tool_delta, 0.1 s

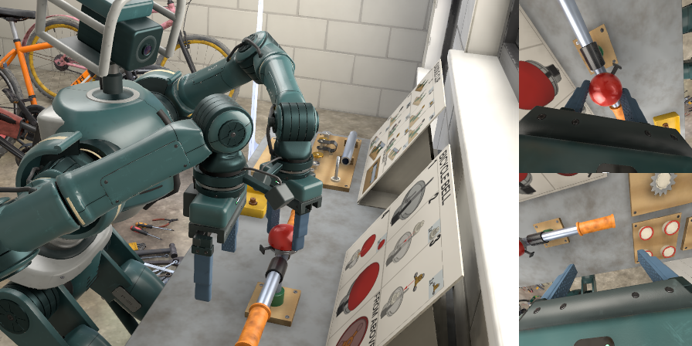R -28 472 687, 0 100 0, -23 0 -97, 110. L 80 542 894, 1 100 0, -63 1 78, 55. Base. Camera 656, 3 43 90, 100 -6 0

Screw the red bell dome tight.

R500500500500500500500 L500500500500500554490 B500500500
